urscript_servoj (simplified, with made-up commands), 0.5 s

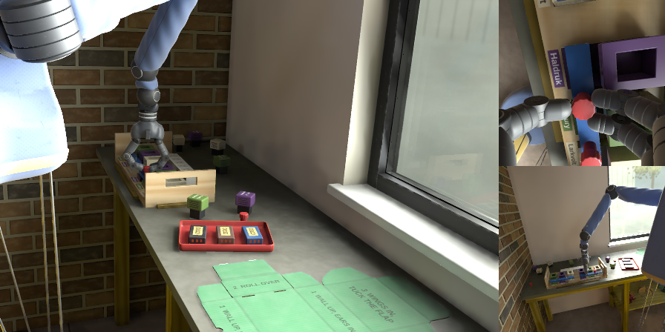R joints 109 -12 -137 95 -38 15 -129, 662 206 931, -1 1 -100, 82 -57 -1, 19, tips 0 -23 159, 15 20 160, -15 18 160. Torso joints 844. Base. Camera -478 -1319 1518, 71 65 -28, 69 -72 6
servoj([1.9029, -0.2088, -2.3841, 1.6586, -0.6560, 0.2576, -2.2486])
rq_move(223)
set_thumb([0.000, -0.023, 0.159])
set_index([0.015, 0.020, 0.160])
set_middle([-0.015, 0.018, 0.160])
set_torso([0.844])
set_base([0.000, 0.000, 0.0000])

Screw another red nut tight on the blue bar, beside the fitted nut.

servoj([1.7748, -0.1086, -2.1963, 1.6322, -0.9095, 0.1634, -1.3383])
rq_move(254)
set_thumb([0.000, -0.004, 0.149])
set_index([0.015, 0.004, 0.153])
set_middle([-0.015, 0.003, 0.153])
set_base([0.000, 0.000, 0.0005])
